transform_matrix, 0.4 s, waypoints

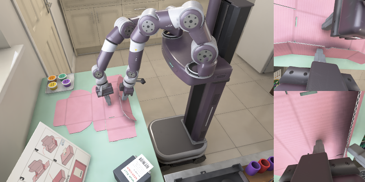R 508 18 17, -13 16 -98, -99 -2 13, 0. L 414 34 51, 26 -11 -96, -1 -99 11, 0. Base. Camera 475 818 833, -13 -72 -68, -98 20 -3
right matrix: 0.003 -0.992 -0.129 0.508 -0.986 -0.024 0.163 0.018 -0.165 0.127 -0.978 0.017; gripper: 0.000
left matrix: 0.966 -0.014 0.259 0.414 0.016 -0.994 -0.112 0.034 0.259 0.112 -0.959 0.051; gripper: 0.000
base: 0.000 0.000 0.000

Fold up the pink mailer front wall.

right matrix: -0.001 -0.990 -0.142 0.506 -0.986 -0.023 0.166 0.018 -0.167 0.140 -0.976 0.011
left matrix: 0.995 -0.002 0.101 0.384 0.003 -0.999 -0.047 0.033 0.101 0.047 -0.994 0.072
